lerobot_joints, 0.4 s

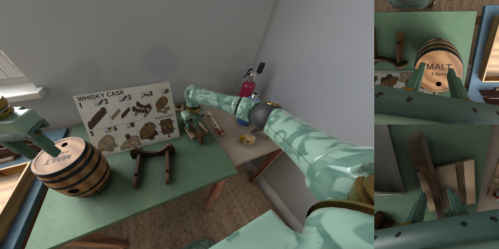R joints 78 32 -74 67 105 -105 60, 599 -248 820, -1 0 -100, 10 -99 0, 42. L joints 118 50 -96 107 141 -115 79, 477 238 1039, 0 1 -100, 29 96 1, 45. Torso joints 276. Base. Head -23 44. Camera 168 -32 1314, 66 -28 -70, -39 -92 0
{"right_j1.pos": 78.0, "right_j2.pos": 32.0, "right_j3.pos": -74.1, "right_j4.pos": 67.3, "right_j5.pos": 104.5, "right_j6.pos": -104.5, "right_j7.pos": 60.4, "right_grip.pos": 38, "left_j1.pos": 118.3, "left_j2.pos": 49.9, "left_j3.pos": -96.2, "left_j4.pos": 107.0, "left_j5.pos": 141.5, "left_j6.pos": -115.5, "left_j7.pos": 78.8, "left_grip.pos": 41, "t1.pos": 275.7, "forward.pos": 0.0, "left.pos": 0.0, "turn_left.pos": 0.0, "pan.pos": -23.2, "tilt.pos": 44.2}

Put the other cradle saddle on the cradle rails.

{"right_j1.pos": 77.3, "right_j2.pos": 31.6, "right_j3.pos": -74.0, "right_j4.pos": 66.6, "right_j5.pos": 103.5, "right_j6.pos": -103.4, "right_j7.pos": 59.6, "right_grip.pos": 38, "left_j1.pos": 118.2, "left_j2.pos": 49.9, "left_j3.pos": -96.2, "left_j4.pos": 107.0, "left_j5.pos": 141.5, "left_j6.pos": -115.5, "left_j7.pos": 78.8, "left_grip.pos": 41, "t1.pos": 275.7, "forward.pos": 0.2, "left.pos": 0.0, "turn_left.pos": 0.0, "pan.pos": -23.2, "tilt.pos": 44.2}
